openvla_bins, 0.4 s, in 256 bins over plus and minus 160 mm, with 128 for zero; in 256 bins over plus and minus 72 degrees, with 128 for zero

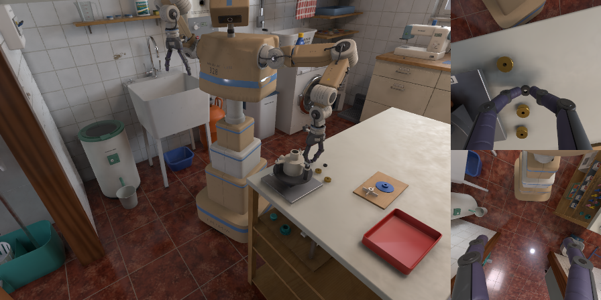R -225 -378 1177, 5 83 55, 80 30 -52, 126, tips 0 -74 146, 0 74 147. L 391 44 1125, 4 83 55, 91 -26 31, 12, tips 0 14 146, 0 -14 146. Base. Camera 702, -5 -84 -55

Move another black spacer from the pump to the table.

128 128 128 128 128 128 255 128 128 128 128 128 128 128 137 135 128 126 127 0 128 128 128 128 128 128 128 128 128
